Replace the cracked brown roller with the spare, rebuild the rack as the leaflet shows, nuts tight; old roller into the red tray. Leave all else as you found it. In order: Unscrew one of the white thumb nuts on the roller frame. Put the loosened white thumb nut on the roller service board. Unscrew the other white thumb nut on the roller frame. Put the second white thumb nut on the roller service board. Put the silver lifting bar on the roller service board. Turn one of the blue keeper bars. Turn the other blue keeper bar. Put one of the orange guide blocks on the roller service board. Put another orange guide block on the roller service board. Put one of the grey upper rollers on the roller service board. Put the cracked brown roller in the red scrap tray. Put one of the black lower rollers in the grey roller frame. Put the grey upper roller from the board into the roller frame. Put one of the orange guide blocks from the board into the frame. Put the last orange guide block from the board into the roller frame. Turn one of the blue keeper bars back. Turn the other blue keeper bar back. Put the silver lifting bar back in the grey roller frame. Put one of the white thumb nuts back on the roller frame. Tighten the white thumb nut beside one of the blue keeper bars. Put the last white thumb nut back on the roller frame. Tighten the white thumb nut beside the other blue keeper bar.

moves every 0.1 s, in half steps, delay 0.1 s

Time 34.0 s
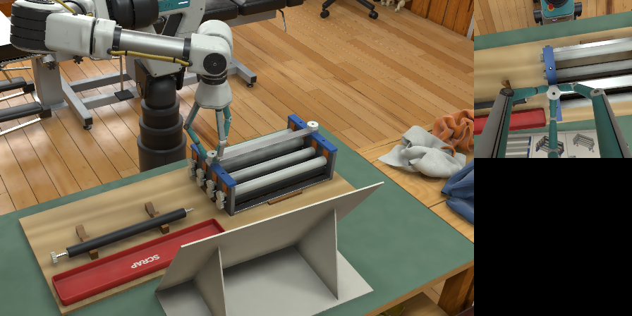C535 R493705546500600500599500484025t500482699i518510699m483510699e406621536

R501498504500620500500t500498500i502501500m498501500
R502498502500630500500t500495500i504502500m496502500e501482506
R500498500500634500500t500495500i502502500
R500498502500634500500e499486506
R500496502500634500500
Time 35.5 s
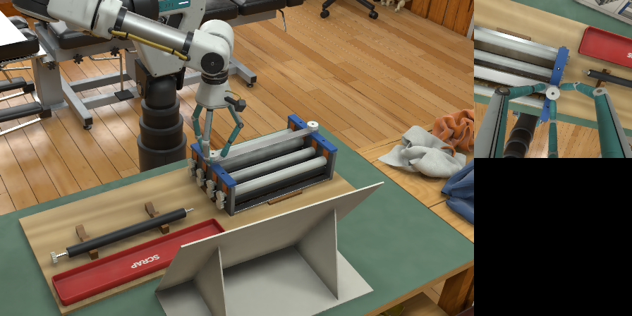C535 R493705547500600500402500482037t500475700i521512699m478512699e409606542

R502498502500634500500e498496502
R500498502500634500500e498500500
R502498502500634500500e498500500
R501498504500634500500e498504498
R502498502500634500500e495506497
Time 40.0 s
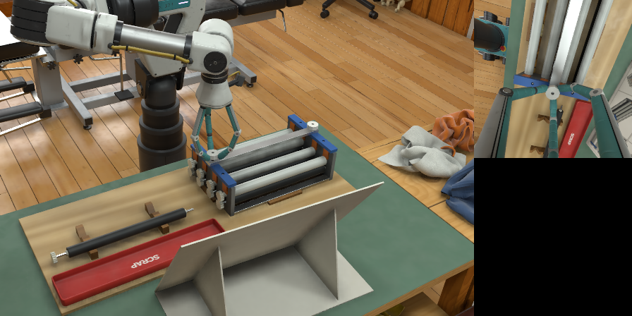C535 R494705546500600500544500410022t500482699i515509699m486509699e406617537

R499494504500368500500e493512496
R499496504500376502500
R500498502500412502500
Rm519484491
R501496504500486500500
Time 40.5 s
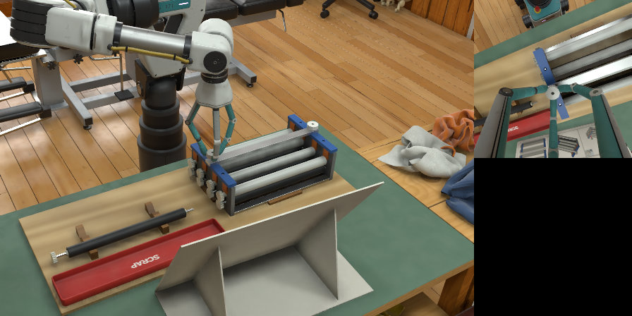C535 R494705546500600500596500471022t500482699i515509699m486509699e406619537

Rt500514496i486488494m512488495
R500498502
R500494502m512489495
R500476502
R502456500500502500500e497492503
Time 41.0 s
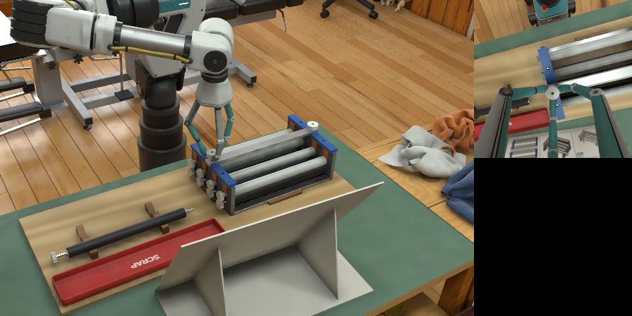C535 R494704546500600500597500477023t500481699i515509699m485509699e406619537

R517444489500508500500e505488503
R531448478500522500500
R537468473500550500500
R534482475500580500500
R527492479498598500500e522486505
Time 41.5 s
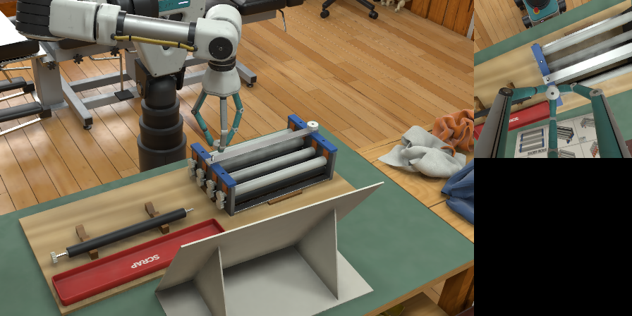C535 R499695542500600500588500453023t500481699i515509699m485509699e410614538

R527494479498604500500t500516495i485487493m513488494e521502498
R527496477498600500500t500518494i482485492m516486493e524540485
R527498477500594500500t500520494i480484491m518485492
R522498482500578500500t500521493i479483490m519484491e519598469
R515496489498550500500t500520493e514588474
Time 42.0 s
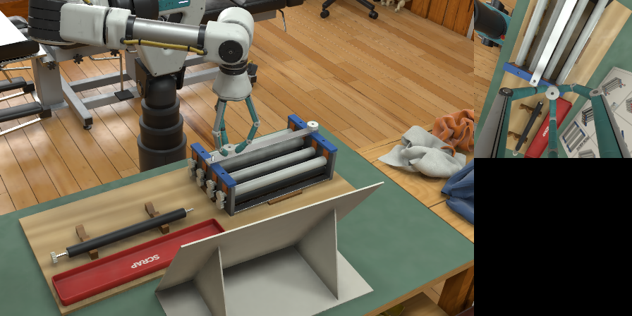C535 R504694537500600500535500406022t500481699i515509699m485508699e416619536

R505498495498524500500e504568480
R500496498498508500500t500517494i484485492m516487493
R499494506t500514495i487488494m512489495
hold
Rt500516495
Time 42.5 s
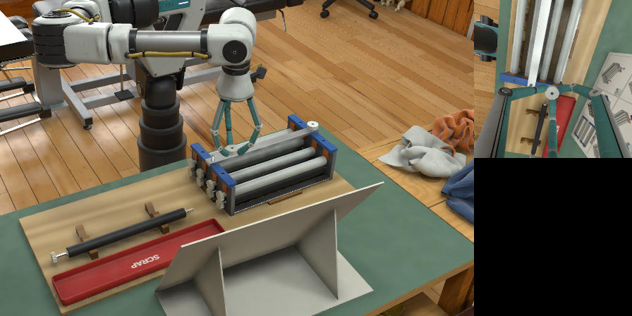C535 R505694536500600500525500403023t500481699i515508699m484508699e416627534

Ri487488494
hold
R496496499500502500500
R491494494500504500500
R481490486500506500500
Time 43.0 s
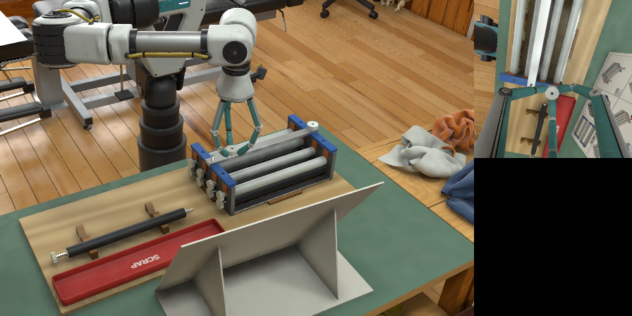C535 R505694536500600500524500403023t500481699i515508699m484508699e416627534

R472486478500510500500e467490503
R460480467500514500500e460480506
R450474458500518500500e451476508
R440470454500520500500
R431466448500524500500e437472515
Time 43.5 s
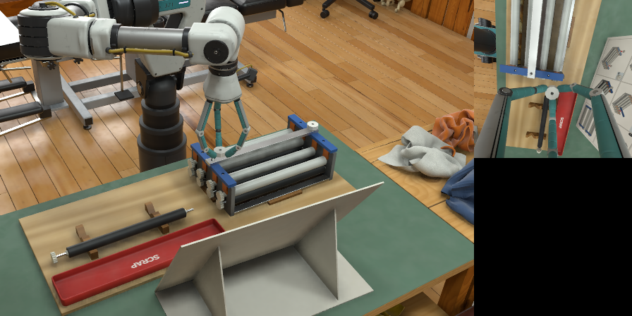C535 R497691529500600500515500401023t500481699i515508699m484508699e409624535

R422462446500526500500e430466520
R413458447500530502500e427464523
R405456447500532502500e423470526
R399452447500534502500e422470530
R392450450500536500500t500517495i488487494m511490495e417472535
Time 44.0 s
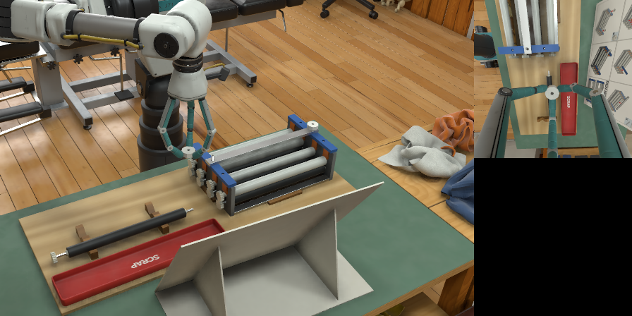C535 R479683517500600500494500400023t500481699i515508699m484508699e394617539

R387450455500538500500e420472538
R382450460500540502500e419474542
R379452466500540502500e423476545
R375454471500542502500e422482547
R374458477500542502500e422488551
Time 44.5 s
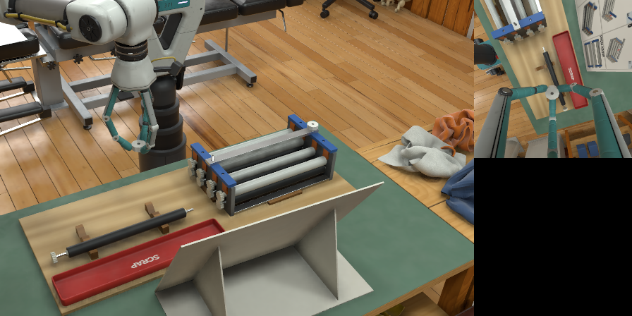C535 R450672506500600500463500407023t500481699i515508699m484508699e373610550

R374462485500544502500e424492551
R375468491500544502500e425498551
R378474498500544502500e427504552
R382480505500542502500e431508553
R387488510500542502500t500518495i487486494m512489495e434514551
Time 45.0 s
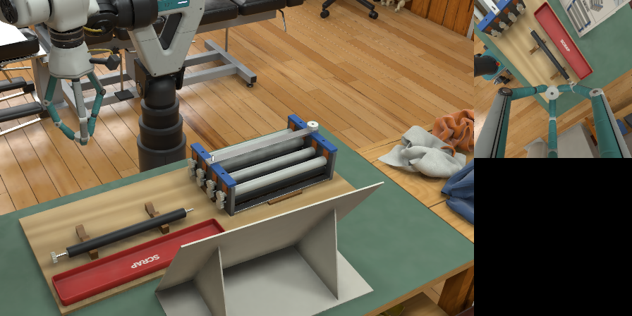C535 R426666504500600500437500422023t500481699i515508699m484508699e359609559

R395494514500542502500e438518550
R400500517500540502500t500517495i488487494m511490495e441524547
R407508521500538502500t500516495e446530543
R417514523500536502500t500518495i487486494m512489495e448536540
R429518526500534502500t500517495i488487495m510489496e454540535
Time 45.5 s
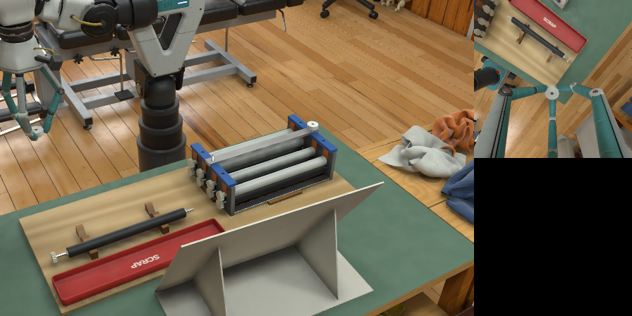C535 R403666506500600500417500445023t500481699i515508699m484508699e345613570

R437522525502532502500e458540532
R447526525502530502500e463542527
R458530524502528500500e469544522
R466530523500524502500e473544519
R475530521500522502500e478538516
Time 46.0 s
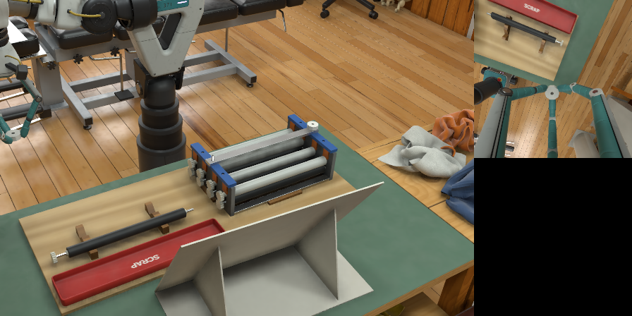C535 R390673512500600500405500467023t500481699i515508699m484508699e335624578

R481530521500520502500e480534516
R487534522500520500500e482526519
R493542523500520500500e483520521
R504556528502524500500e483518521
R524570532502526500500e488528510
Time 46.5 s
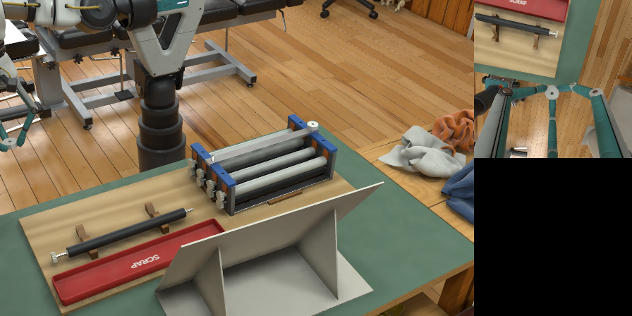C535 R387682516500600500402500483023t500481699i515508699m484508699e331629583

R540570531502524500500e494552490
R550556525500518500500e501560478
R552540517500512500500e507564469
R548526513e508552471
R546520512500504500500e513542470
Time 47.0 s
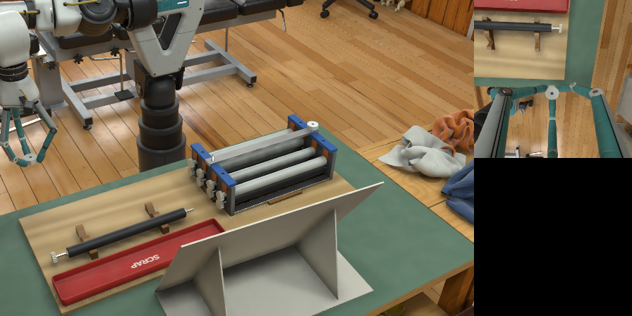C535 R396694520500600500400500496023t500481699i515508699m484507699e331641578

R543516509500504500500e512534472
R543512509e516528475
R539508508e515524477
R535506510500502500500
R531504509
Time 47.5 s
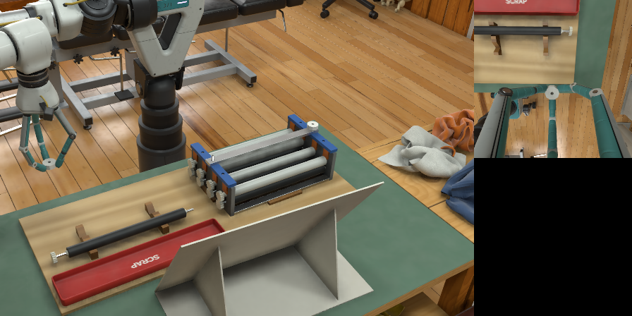C535 R405697522500600500400500498023t500481699i515508699m484507699e335648572

R529502506
R525500505e509508486
R522500505
R517498506
R513498505
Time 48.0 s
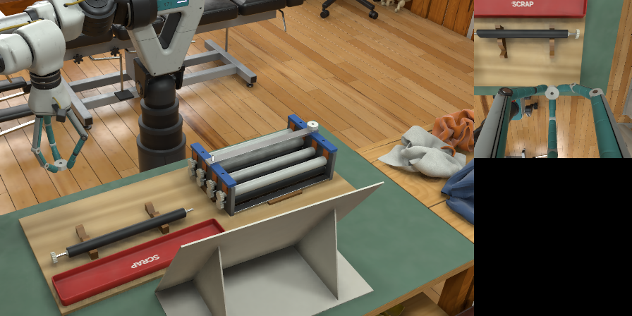C535 R410698523500600500400500498023t500481699i515508699m484507699e338650568

R509498504
hold
hold
hold
R503500503
R506520510
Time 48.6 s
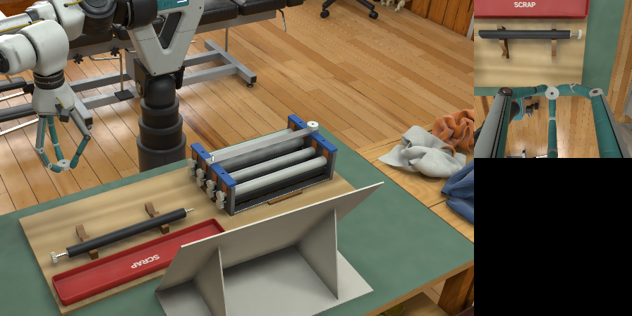C535 R411698523500600500400500498023t500481699i515508699m484507699e338651568

R510544519
R513576527
R516598532498502500500
R513610525
R508608518t500519494i487486493m511489495
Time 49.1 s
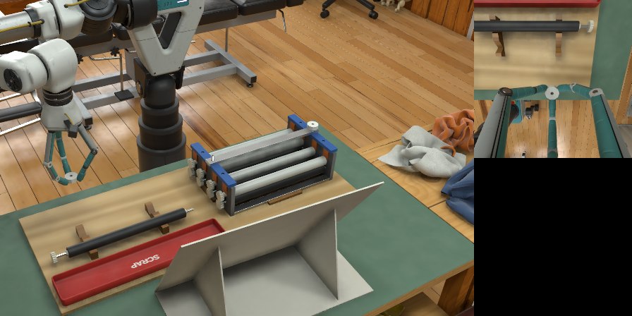C535 R413715527500600500400500499023t500481699i515508699m484507699e336650571

R504590509t500521493i485485492m514487494
R503568505t500522493i482483491m516485493
R502548502t500518494i485485493m514487494
R502538502t500515496i489487495m510490496
hold
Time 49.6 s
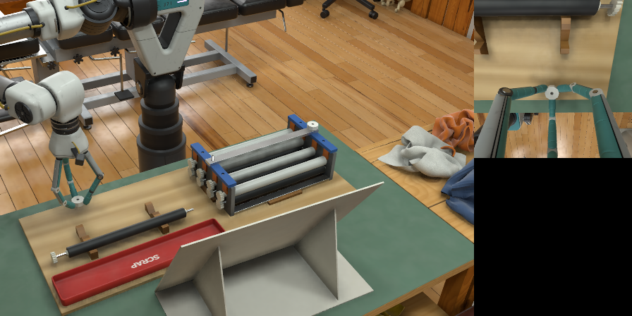C535 R414731528500600500400500499023t500480699i515507698m484507699e336651571

R502510502t500517495
Rt500519494
hold
Ri487487494m511489495
Rt500514495i489489495m509491496
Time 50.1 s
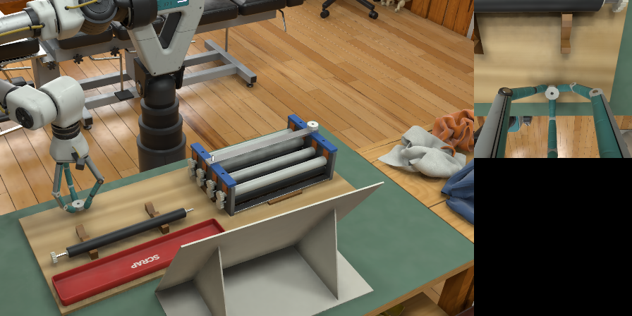C535 R414732528500600500400500499023t500481699i515508699m484507699e336651571

Rt500505499i496496499m503497499
R502498502t500499500i501500500m499500500
Rt500499500i501500500m499501500
Rt500498500i502500500m498501500
Rt500498500i502501500m498501500
Rt500495500i506503500m495503500
Ri505504500m495503500
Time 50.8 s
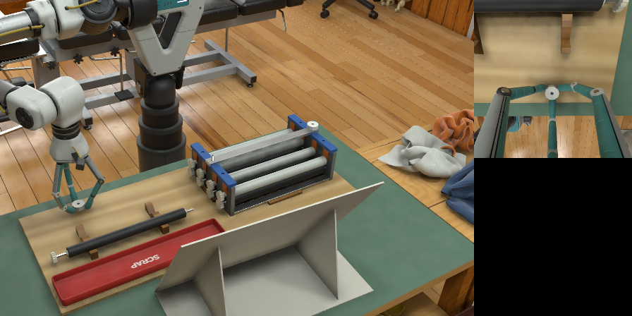C535 R414732528500600500400500499028t500478699i517509699m482509699e336651571

Rt500498500m496503500
hold
hold
hold
R502492502
R502474502
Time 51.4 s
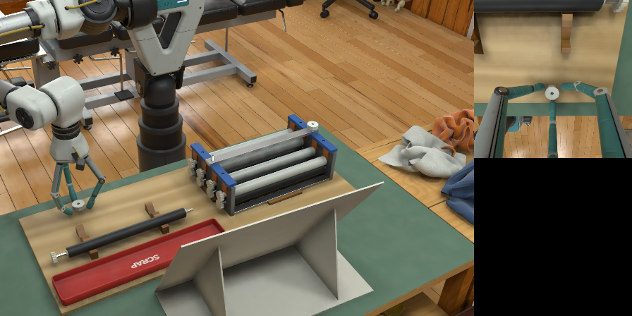C535 R414732528500600500400500499039t500474699i522513699m477513699e336651571

R502450502
R500420502
R501396504
R509378508
R520374511
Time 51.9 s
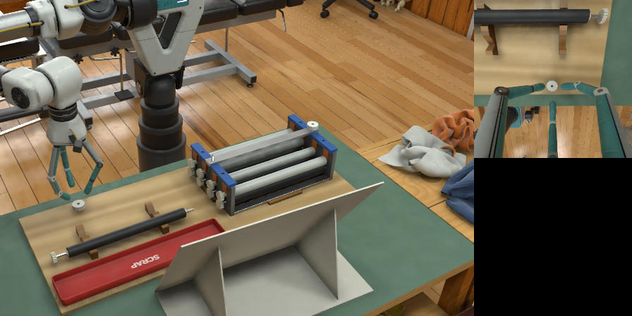C535 R414715528501600499400501499039t500474699i522513699m477513699e336649571

R547390520502514500500
R575416531502528500500e567552426
R603448543502548502500e586552412
R619472548500562502500e597534412
R626488552500566502500e600512417
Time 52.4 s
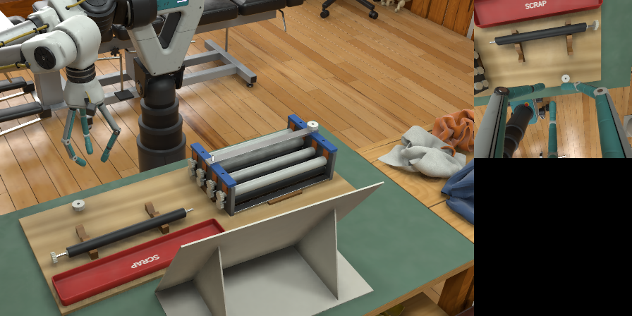C535 R430699535500600500403500523039t500474699i522513699m477513699e351659556

R628494552500564500500e596490427
R628496552500562500500e596472433
R628496552500562498500e597460441
R626498554500560498500e601450448
R627498554500560498500e608442454
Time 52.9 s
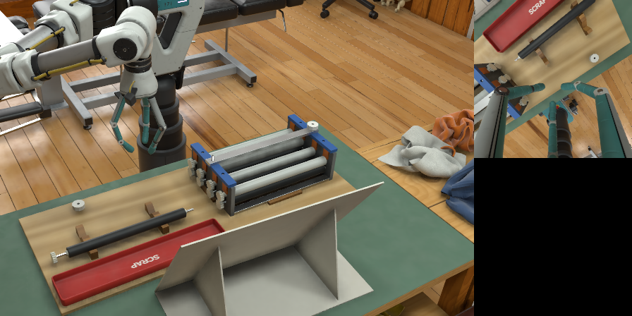C535 R458698545500600500423500564039t500474699i522513699m477513699e374653540

R626498552500560500500e613444459
R628498552500560498500e620460467
R626498552500560498500
R625498554500560498500
R625498554500560498500
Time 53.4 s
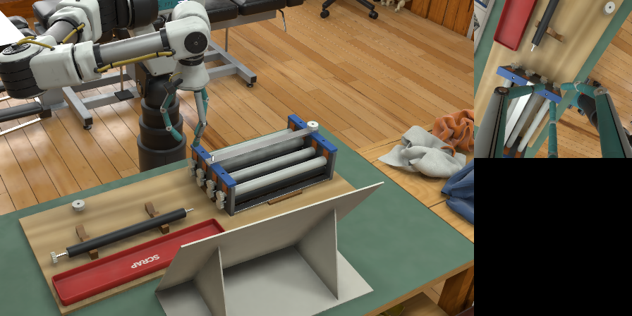C535 R485698556499600500459500591039t500474699i522513699m477513699e403644532

R628498552498560498500
R628498552498560498500
R627498554498560498500
R625498554500560498500
R626498552500560498500
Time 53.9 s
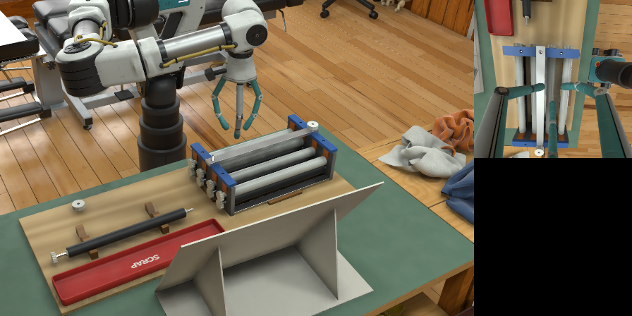C535 R513698567499600500503500600039t500474699i522513699m477513699e433642534

R626498552500560498500
R626498552498560498500
R627498554498560498500
R626498552498558498500
R618498550500554498500
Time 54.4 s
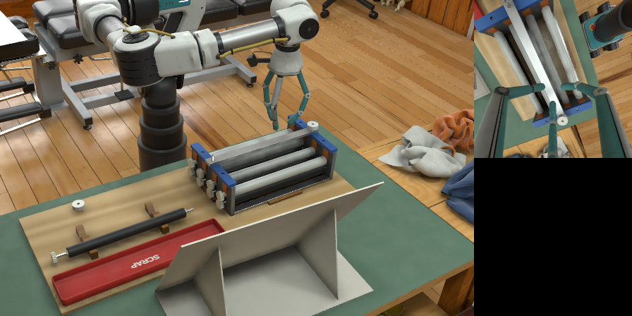C535 R538698576499600500542500591039t500474699i522513699m477513699e455640541

R605500543500548498500
R575498533498536498500
R548498523498524498500
R528498514498514498500
R520498511500510498500
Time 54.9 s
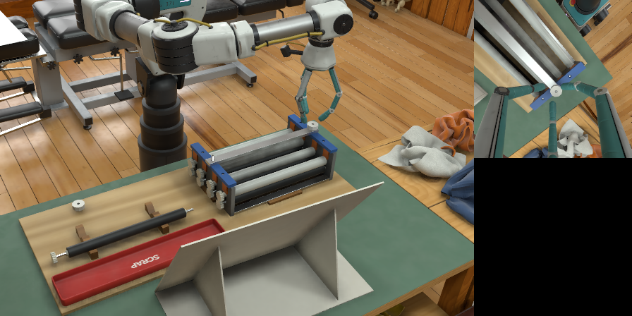C535 R556698584500600500568500574039t500474699i522513699m477513699e474638553

R515498507500506500500
hold
hold
hold
R498516502
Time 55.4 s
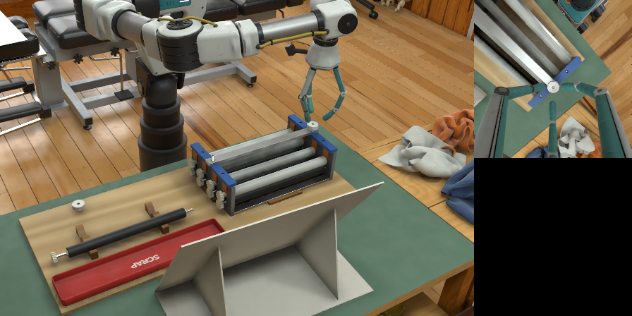C535 R558698585500600500570500572039t500474699i522513699m477513699e476638555

R497532503498502498500
R497544503
R499540504
R499526504500500500500
hold
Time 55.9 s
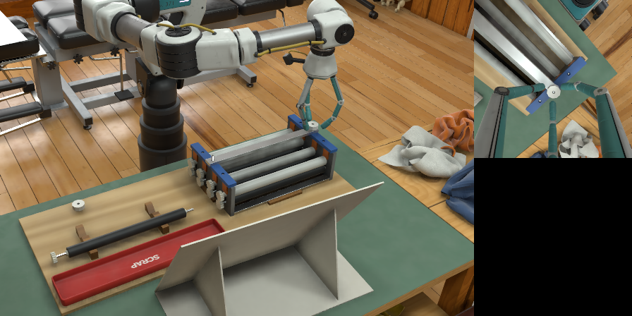C535 R558705585501600499570500571039t500474699i522513699m477513699e475641553

R500502502
hold
hold
R502500502500496500500t500503500i498499500m502499500
R502500502500492500500t500505500i496498500m504498500
R502498502500490500500
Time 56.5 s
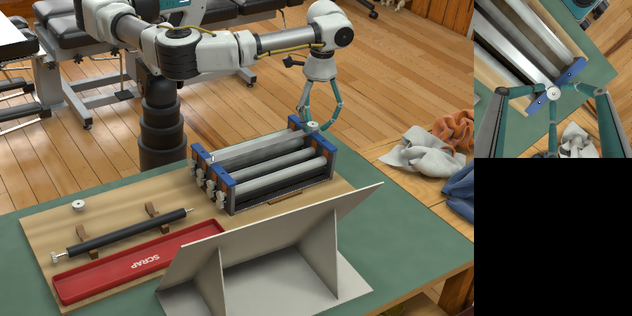C535 R558706585501600500569500572037t500476699i521512699m478512699e475642553

R499498504500484500500t500505500i496498500m504498500
R499498504500450500500t500505500i497498500m504498500
R500498502500412502500t500505500i496498500m504498500
R502498502500382502500t500500501i501500500m504498500
R502498502498372502500t500506498i493493498m508496498
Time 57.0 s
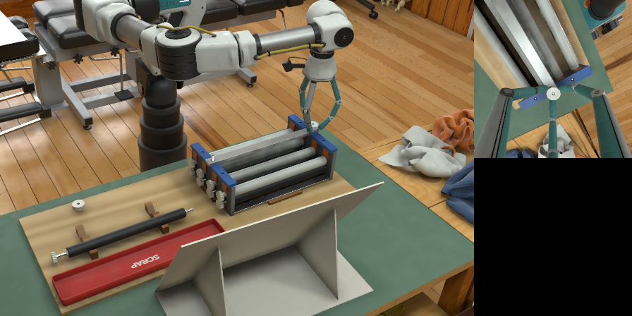C535 R558706585500600500540500592026t500482700i517512700m482510700e475642553

R502498502498370500500t500514495i484487494m517491494
R500498502500370500500i482488493
R500498502500370500500i484489493
R499498504500370500500m518492493
R499498504500368500500
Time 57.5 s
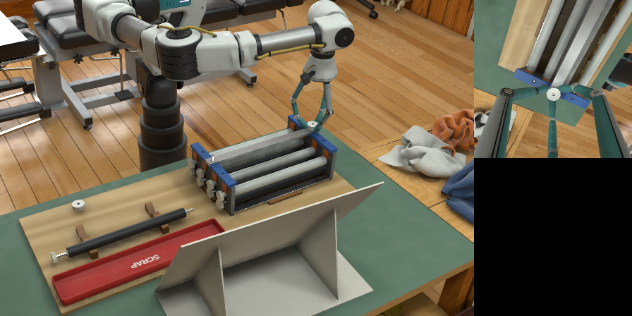C535 R558707585500600500439500579023t500483699i515510699m483508699e475643553

R499498504500368500500t500513496i484489494m519492493
R500498502498368500500t500516495i482488493m521491492
R500496502498370500500t500518493i480486491m524490490
R500496502498370500500i479486491m525490490
R500498502498370502500t500518493
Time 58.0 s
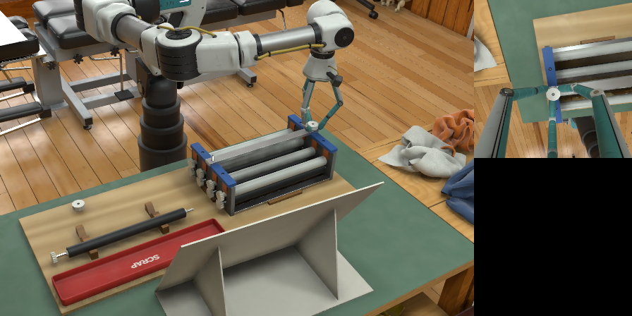C535 R558707585501600500400501503023t500483699i515510699m483508699e475643553

R498496502500368502500
R498496502500368502500
R498496500500368500500
R498496500500370500500
R498496500500370500500
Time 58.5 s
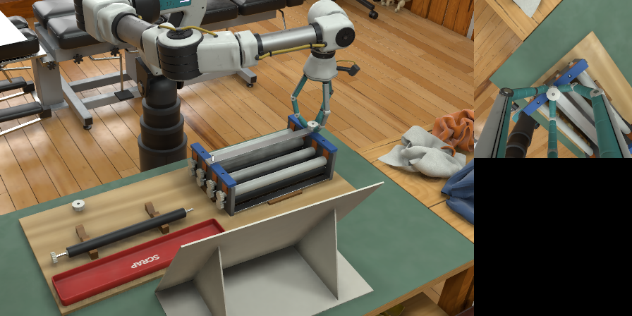C535 R558707585500600500442500418022t500483699i516509699m484508699e475643554

R498496500498370500500
R500496500498370500500
R500496498500370500500
R500496498500370500500
R500496498500368500500
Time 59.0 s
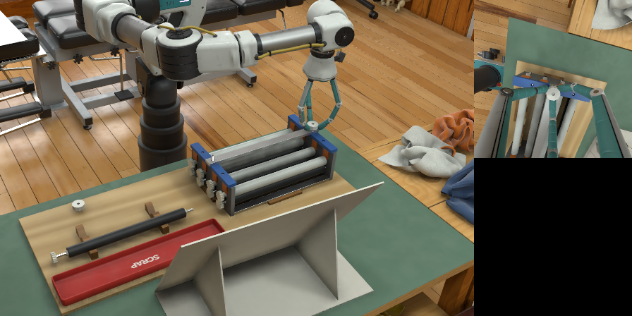C535 R558706585500600500535500406022t500483699i516509699m484508699e475643553

R500496498500368500500
R500496498498370500500
R502496500498370500500t500518494i477488491
R502496500498376500500
R502496500500412500500
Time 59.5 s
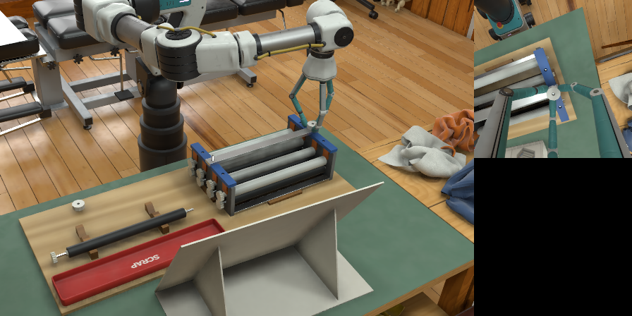C535 R558706585500600500597499477022t500483699i516509699m484508699e475643553

hold
R502496500500486500500
hold
hold
R502496500498504500500t500513495i482490493m518492493
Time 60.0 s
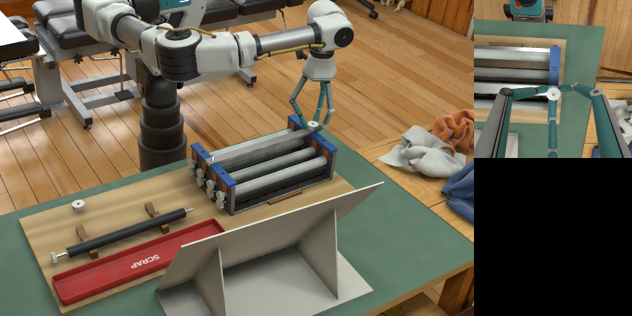C535 R558706585500600500600500506022t500483699i516509699m484508699e475643553

R502496500498514500500t500505499i494497498m506497498
R502496500500552500500t500499500i501500500m499500500
R502498500500590500500t500499500i501501500m499501500
R502498502500618500500t500498500m498501500
R502498502500628500500t500498500i500502500m498501500
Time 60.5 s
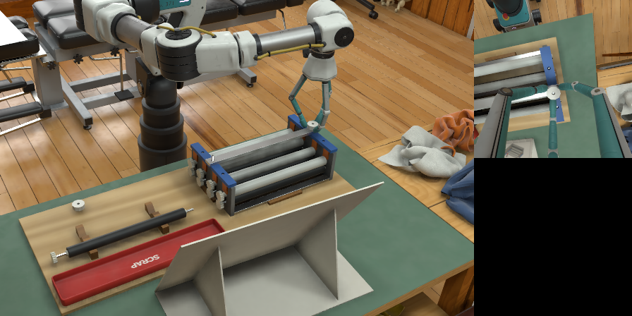C535 R558706585500600500596500473027t500481699i519510699m483510699e475643553

R501498504500630500500t500497500i502502500m497501500
R502498502500632500500
R502498502500630500500i501501500
R500498502500630500500t500498500i501500500m499501500
R499498504500630498500m499501500
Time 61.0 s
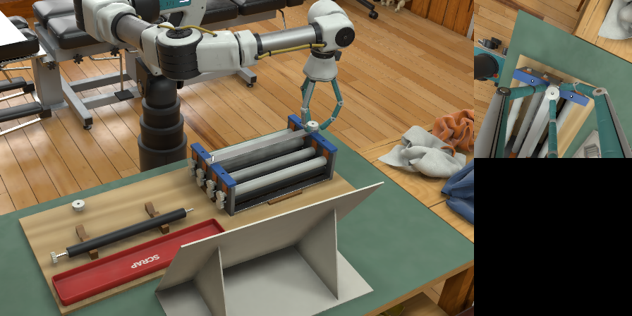C535 R558706585500600500522500403033t500477699i521512699m480511699e475642554

R499498504498630500500i501500500
R499498504498630500500t500499500m499501500
R502498502500630500500i500501500
R502498502500632498500e498508498
R500498502500632498500
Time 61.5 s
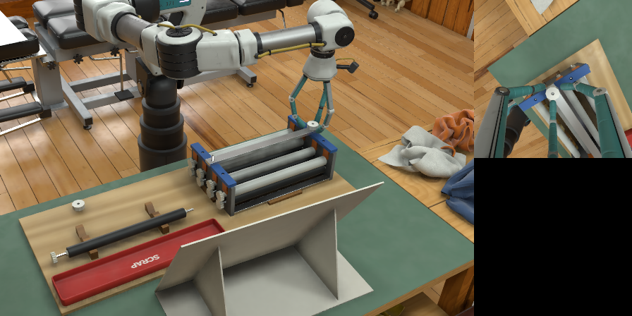C535 R558706585500600500432500427036t500475699i521512699m479512699e475642553

R500500502500630500500
R502498502500630500500
R502498502500630500500
R501498504500630500500
R499498504500630500500
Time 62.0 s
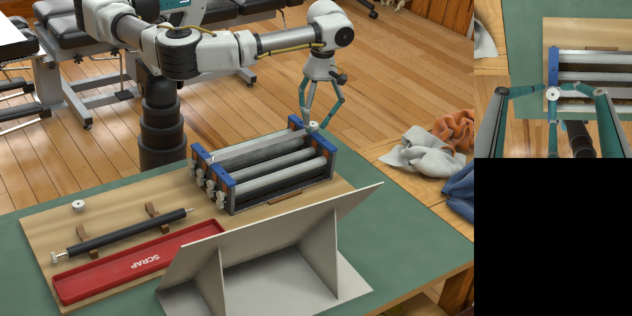C535 R558706585500600500401500516036t500475699i521513699m479512699e475642553

R499498504500630500500
R500498502500632500500
R500498502500632500500
R502498502500630500500
R502498502500630500500
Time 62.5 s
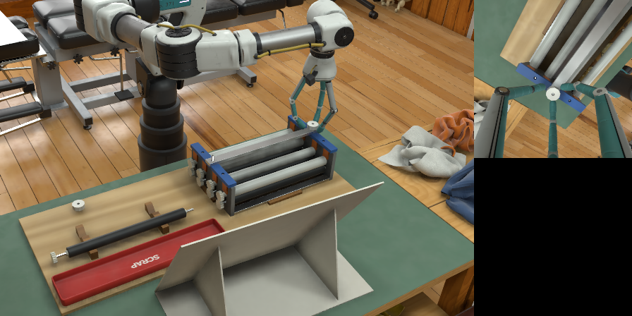C535 R558706585500600500458500591036t500475699i521513699m479512699e475642553

R502498502500630500500
R500498502500630500500
R500498502500630500500
R500500502500630500500
R502500502500630500500
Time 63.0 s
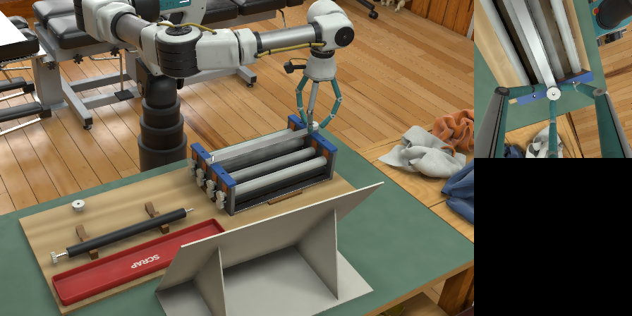C535 R558706585500600500552500586036t500475699i521513699m479512699e475641553

R501500504500624500500
R501498504500588500500
hold
R500498502500514500500
hold
